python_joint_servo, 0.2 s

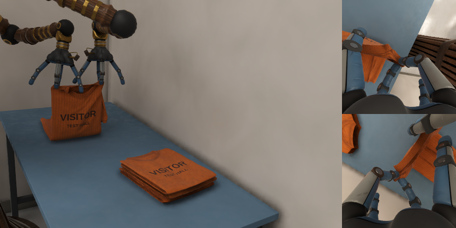R joints 70 70 -106 121 66 -97 9, 501 -340 1109, -11 -11 -99, 69 70 -16, 1, tips 0 -12 174, 129 0 171, 0 8 172, -115 0 177. L joints 1 49 -86 106 67 -98 139, 314 -220 1100, -28 -5 -96, -76 -60 25, 0, tips 0 11 174, 115 0 177, 0 -8 172, -116 0 177. Torso joints 614. Base. Camera -888 -1378 1489, 87 39 -30, 43 -90 7
right.servo_j([1.223, 1.218, -1.850, 2.117, 1.148, -1.689, 0.160])
right.gripper.move(0.001)
right.move_thumb(0.000, -0.012, 0.174)
right.move_index(0.129, 0.000, 0.171)
right.move_middle(0.000, 0.008, 0.172)
right.move_ring(-0.115, 0.000, 0.177)
left.servo_j([0.010, 0.858, -1.494, 1.850, 1.164, -1.708, 2.431])
left.gripper.move(0.000)
left.move_thumb(0.000, 0.011, 0.174)
left.move_index(0.115, 0.000, 0.177)
left.move_middle(0.000, -0.008, 0.172)
left.move_ring(-0.116, 0.000, 0.177)
torso.move(0.614)
base.move(0.000, 0.000, 0.000)

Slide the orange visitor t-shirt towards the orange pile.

right.servo_j([1.288, 1.219, -1.887, 2.130, 1.124, -1.667, 0.120])
right.gripper.move(0.000)
right.move_thumb(0.000, 0.008, 0.160)
right.move_index(0.130, 0.000, 0.170)
right.move_middle(0.000, -0.017, 0.152)
right.move_ring(-0.116, 0.000, 0.177)
left.servo_j([-0.050, 0.848, -1.488, 1.816, 1.135, -1.688, 2.450])
left.move_thumb(0.000, -0.008, 0.161)
left.move_middle(0.000, 0.018, 0.152)
